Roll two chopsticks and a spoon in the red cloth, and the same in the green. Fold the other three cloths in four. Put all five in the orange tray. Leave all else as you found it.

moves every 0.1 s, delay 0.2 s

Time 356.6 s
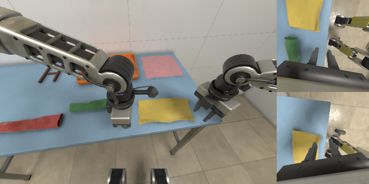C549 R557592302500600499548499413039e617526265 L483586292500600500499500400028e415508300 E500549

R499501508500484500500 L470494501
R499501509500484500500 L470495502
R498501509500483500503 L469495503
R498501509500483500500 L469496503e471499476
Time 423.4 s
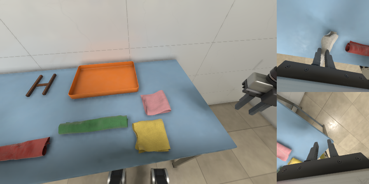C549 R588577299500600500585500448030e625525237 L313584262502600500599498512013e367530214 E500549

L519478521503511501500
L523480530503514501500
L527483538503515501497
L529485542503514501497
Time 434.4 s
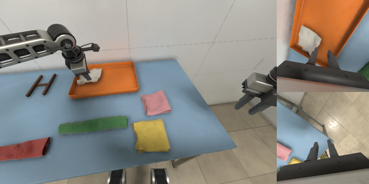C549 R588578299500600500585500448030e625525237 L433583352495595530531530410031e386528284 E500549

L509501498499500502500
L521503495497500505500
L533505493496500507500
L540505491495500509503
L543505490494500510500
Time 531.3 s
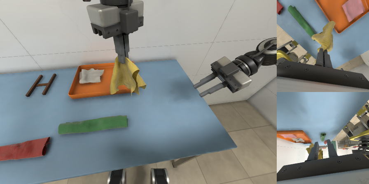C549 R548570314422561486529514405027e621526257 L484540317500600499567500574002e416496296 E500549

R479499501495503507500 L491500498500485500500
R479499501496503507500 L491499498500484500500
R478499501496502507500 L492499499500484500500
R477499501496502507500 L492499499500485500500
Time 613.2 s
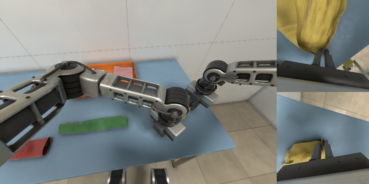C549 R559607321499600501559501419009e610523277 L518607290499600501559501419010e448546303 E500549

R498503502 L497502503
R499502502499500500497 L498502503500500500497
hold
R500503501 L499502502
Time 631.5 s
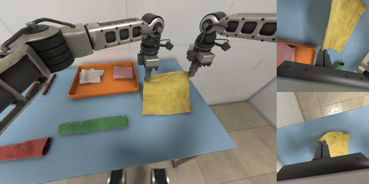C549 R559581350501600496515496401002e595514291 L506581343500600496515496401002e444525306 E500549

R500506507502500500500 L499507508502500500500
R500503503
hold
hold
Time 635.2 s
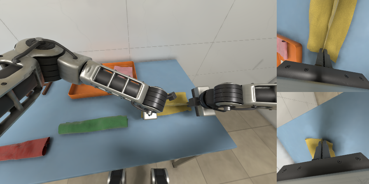C549 R556604323496588546508547412002e617526266 L504603319495588547508547412002e439532306 E500549

L500500497500497500500
R500500500500499500500
hold
hold
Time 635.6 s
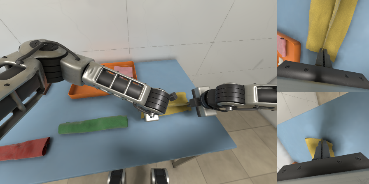C549 R556604323493588547512547413002e617526265 L504604317493588547513547413002e440533306 E500549

R500500502500500500510 L500500502500500500510
R500499504500500500511 L499499504500500500511
R499499505 L499499505
R499498505500499500509 L500498505500500500509
R499498504 L500498504
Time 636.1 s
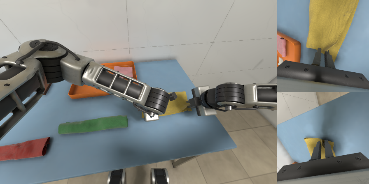C549 R557604323493588547512547413013e617526265 L503604318493588547513547413013e440533306 E500549

R500498502500500500506 L500498502500500500506
R500498501 L500498501
R500497500e500495500 L500497500
R500497497501500500500 L500497497501500500500
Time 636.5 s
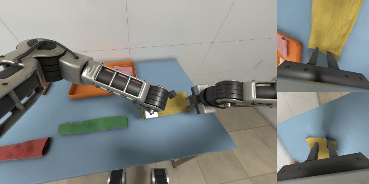C549 R556603325493588546513547413028e617525266 L503603319493588547513547413028e439533306 E500549

R501496493502500500500 L501496493502500500500
R502496489 L502496489
R502496487502500500500 L502495487502500501500
R501496489 L502496489
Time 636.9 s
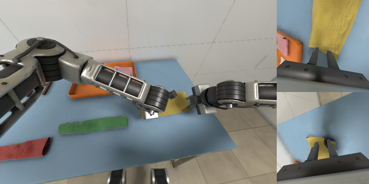C549 R556602324493588548513548413028e617524265 L503602318493588548513548413028e440532306 E500549

R501497491 L501498492
L501499495
L500500498
hold
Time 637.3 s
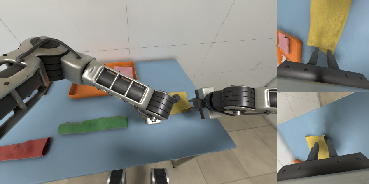C549 R557600319493587549513550414028e619525260 L504600314492587549512550414028e442532306 E500549

hold
hold
R502493497498499500503 L499493497498498499503
R504486495495498499507 L499485493496496497507e494491501
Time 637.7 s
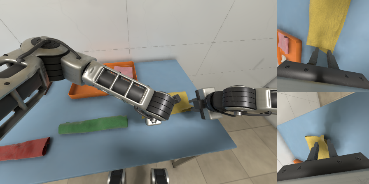C549 R557600319493587549513550414028e620525260 L504600313492587549512550414028e442532306 E500549

R506481493494497498500 L499481492494494495500
R508481493493496498500 L499482494492491495500
R508484494494493500500 L501486498493488495500
R507488495497489501504 L503491501495485495504
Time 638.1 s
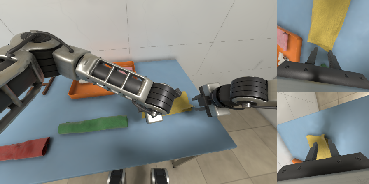C549 R559594317493590543517544412035e621523257 L504594311493590543521543412035e440529306 E500549

R508490496498488502500 L504494503496484495500
R508491497498488502500 L506494504496484494500
R508492498499488502500 L508495505496484494500
R508494498499488503503 L509495506496485495503
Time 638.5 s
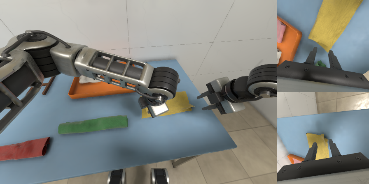C549 R563588314484592536531539413039e624523247 L505589311492594533546532417039e439530306 E500549

R508494499498488503500 L509496506496485495500
R507494499498488502500 L510497507496484494500
R507495499498488502500 L511498508496484494500
R507496499499488502504 L511498508496484495504
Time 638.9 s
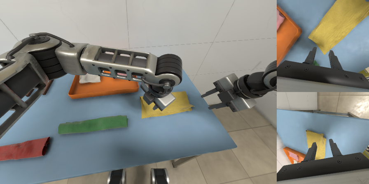C549 R566585314475592530544539419042e625525241 L509588314493597525566523429042e441531306 E500549

R506496498499489502500 L511498507496485495500
R505497498499489502500 L511499507497485495500
R505497498500488502500 L512500507497484495500
R504497498502488502500 L513501508496484496500
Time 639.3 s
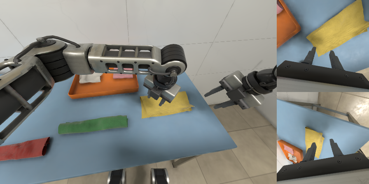C549 R568584313468591525555539426046e625525239 L514587317496598519581515443046e443533306 E500549

R504497498504489501500 L514501509496484497500
R504497497505490501500 L515502509496483498500
R504497497505490502500 L517504509496483498500
R503497498505489502500 L517505510496484498500
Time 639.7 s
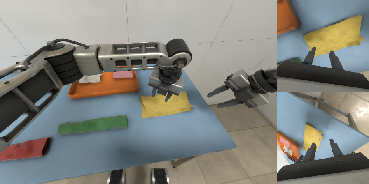C549 R571582312461589522567544440046e625526236 L520587321497599511594507467046e450535305 E500549

R502498498505489501500 L516505510496484498500
R502498498505489501500 L514505508496484498500
R502499499505489502500 L511506506496484498500
R502499499505490502500 L508508505497484498500
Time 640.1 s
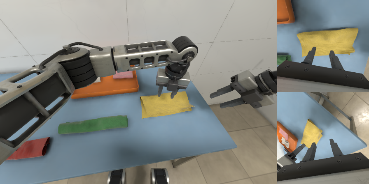C549 R571581311456587522573549453046e625527234 L526589324497600505599503487046e457536304 E500549

R501499499504491503500 L505510503498486498500
R500499500503491504500 L502512501499489499500
R499500500502493503500 L500512500499493499500
R499501500501496502500 L500510500500496500500
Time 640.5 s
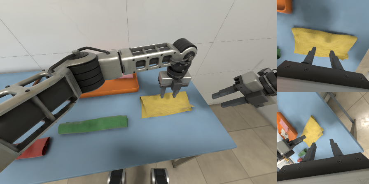C549 R572581311449583521577555469046e625528232 L529594326500600500599501511046e462539302 E500549

hold
L500501500
hold
hold
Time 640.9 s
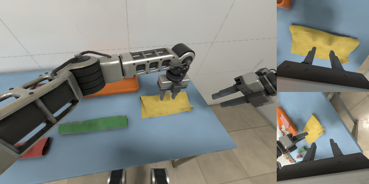C549 R572581311446582519577557472046e625528232 L529596326500600499599501514046e462540302 E500549

hold
L500504500
L499509500
L499513500
L499514500
L500513500500500499500
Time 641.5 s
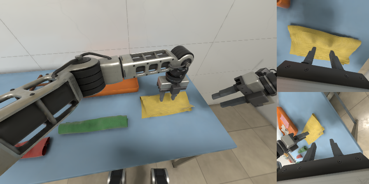C549 R572581311446582519577557472046e625528232 L529599326500600499599501514046e462542301 E500549

L500511500
L500509500
L500507500
L500505500
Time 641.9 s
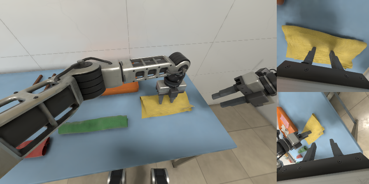C549 R572581311447582519577557472046e625528232 L529604326500600499599500514046e461544301 E500549

L500503500
L500502500
hold
hold
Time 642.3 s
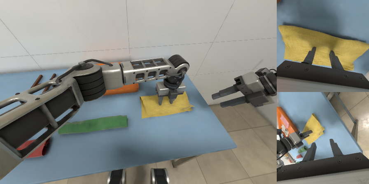C549 R572581311447582519577557472046e625528232 L529606326500600499599500514046e462545300 E500549

hold
hold
L500501500
hold
L500502500
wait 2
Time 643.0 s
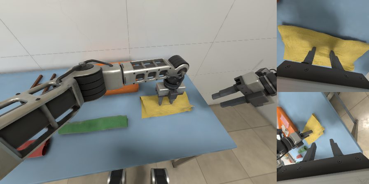C549 R572581311447582519577557472046e625528232 L529606326500600500599500514046e462545300 E500549

L500502500
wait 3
L500502500500500500496
hold
hold
L500501500
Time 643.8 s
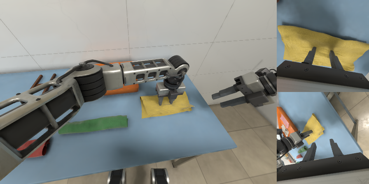C549 R572581311447582519577557472046e625528232 L529606326500600500599500514042e462545300 E500549

L500501500500500500495
L500502500
hold
hold
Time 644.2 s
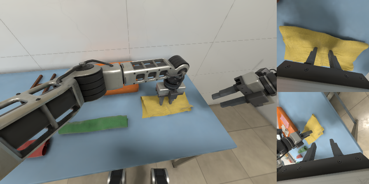C549 R572581311447582519577557472046e625528232 L529606326500600500599500514037e462545300 E500549

L500502500500500500496
hold
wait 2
L500501500500500500495
hold
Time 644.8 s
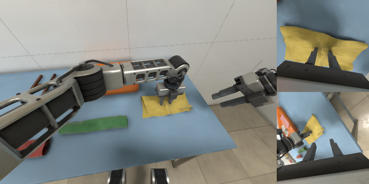C549 R572581311447582519577557472046e625528232 L529606326500600500599500514033e462545300 E500549

L500502500
hold
L500502500500500500496
hold
hold
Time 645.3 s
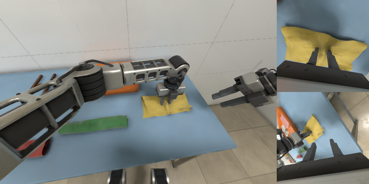C549 R572581311447582519577557472046e625528232 L529606326500600500599500514025e462545300 E500549

hold
L500502500500500500495
hold
hold
hold
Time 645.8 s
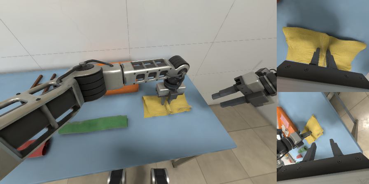C549 R572581311447582519577557472046e625528232 L529606326500600500599500514020e462545300 E500549

L500501499499500500496
hold
L500502500
hold
L500502500500500500495
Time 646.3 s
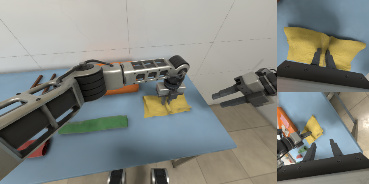C549 R572581311446582519577557472046e625528232 L529606326500600500599500515017e462545300 E500549

hold
hold
hold
L500502500500500500496
hold
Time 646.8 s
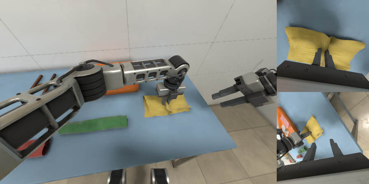C549 R572581311447582519577557472046e625528232 L529606326500600500599500514013e462545300 E500549

L499502500500500500496
hold
L500502500500500500496
hold
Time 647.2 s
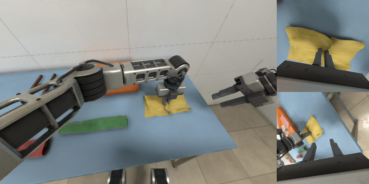C549 R572581311447582519577557472046e625528232 L529606326500600500599500514010e462545300 E500549

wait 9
L500501500
hold
L500500500
hold
L500500500500500500495
hold
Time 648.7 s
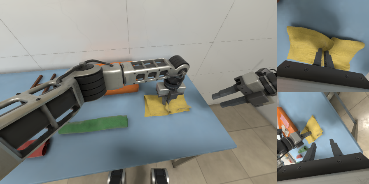C549 R572581311446582519577557472046e625528232 L529606326500600500599500514009e462545300 E500549

hold
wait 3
L500497500
L500495500
L499493500
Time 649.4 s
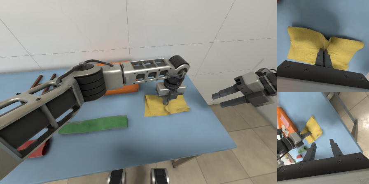C549 R572581311446582519577557472046e625528232 L529606326500600500599500514003e462545300 E500549

L499493500
L500492500
L501492500
L500493500
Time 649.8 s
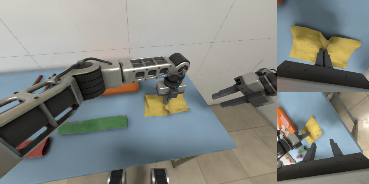C549 R572581311446582519577557472046e625528232 L529604326500600500599500515003e461544301 E500549

L500495500
hold
hold
hold
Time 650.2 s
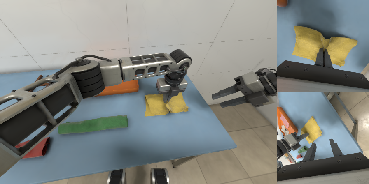C549 R572581311446582519577557472046e625528232 L529601326500600500599500514003e461542301 E500549

L500498500
L500495500
L500492500
L500491500
L500490500
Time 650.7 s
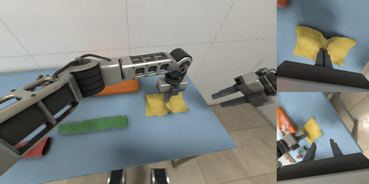C549 R572581311446582519577557472046e625528232 L529599326500600500599500514003e461541301 E500549

L500490500
L500490500
L500490500
L500492500
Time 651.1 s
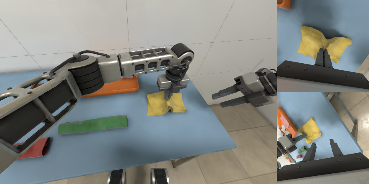C549 R572581311446582519577557472046e625528232 L529595326500600500599500514003e461539302 E500549

L500494500
hold
hold
hold
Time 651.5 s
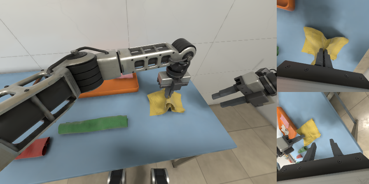C549 R572581311446582519577557472046e625528232 L529592326500600500599500514003e461538302 E500549

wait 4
L500497500
L500494500
L499490500
L499487500
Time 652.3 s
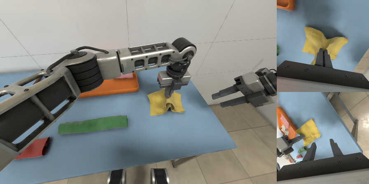C549 R572581311446582519577557472046e625528232 L529591326500600500599500514003e461537302 E500549

L499485500
L500485500
L499486500
L499486500
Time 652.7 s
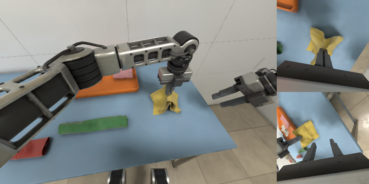C549 R572581311446582519577557472046e625528232 L529586326500600500599500514003e460535303 E500549

L498486500500502500500
L498486500500504500500
L497486501500506500500
L495486502500508500500
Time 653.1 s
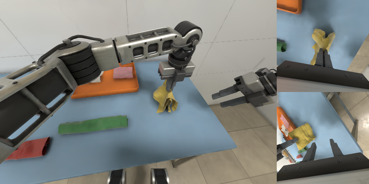C549 R572581311446582519577557472046e625528232 L528579326500600500599500512003e460531303 E500549

L492486503500509500500
L491486503500509500500
L493489502500508500500
L495492502500506500500
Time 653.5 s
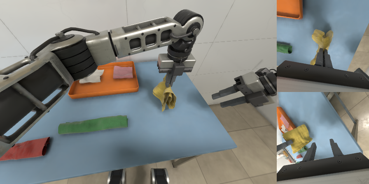C549 R572581311446582519577557472046e625528232 L526574327500600500600500502003e458529304 E500549

hold
hold
hold
hold
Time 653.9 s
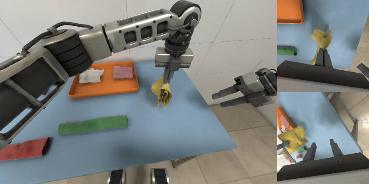C549 R572581311446582519577557472046e625528232 L524571328500600500600500494003e456527305 E500549

hold
hold
hold
hold
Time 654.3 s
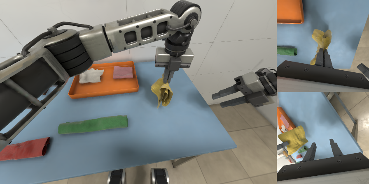C549 R572581311447582519577557472046e625528232 L524571328500600500600500494003e456527305 E500549

hold
hold
hold
L494497503500503501500
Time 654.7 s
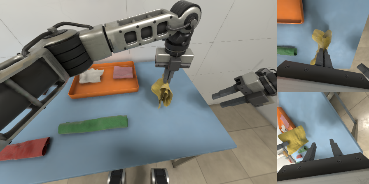C549 R572581311446582519577557472046e625528232 L524571328500600500600500494003e456527305 E500549

L488494506501506501500
L483491510502508500500
L479490512503510500500
L476489513503512501500
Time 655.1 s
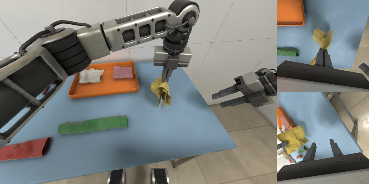C549 R572581311446582519577557472046e625528232 L521569329499600501599501490003e454526305 E500549

L475490514503512501500
L476492515502512501500
L475494515502512502500
L475495515503512502500
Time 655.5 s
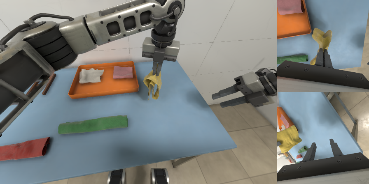C549 R572581311446582519577557472046e625528232 L510565335499600506596502472003e444523306 E500549

L474496516504512502500
L472498517505513503500
L471499518505513504500
L471499519505513504500
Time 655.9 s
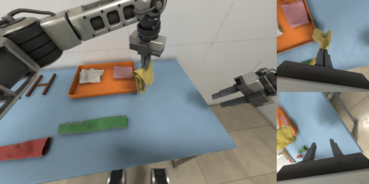C549 R572581311446582519577557472046e625528232 L501563341498600510590506457003e437522306 E500549

L471498519505514503500
L470499519504514503500
L470499520505513504500
L471499520505513504500
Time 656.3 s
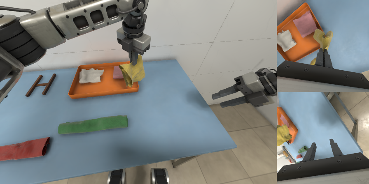C549 R572581311446582519577557472046e625528232 L487562350496598519577515438003e426521305 E500549

L472499519505514504500
L473499519505514503500
L475500520505513503500
L476501520505511504500
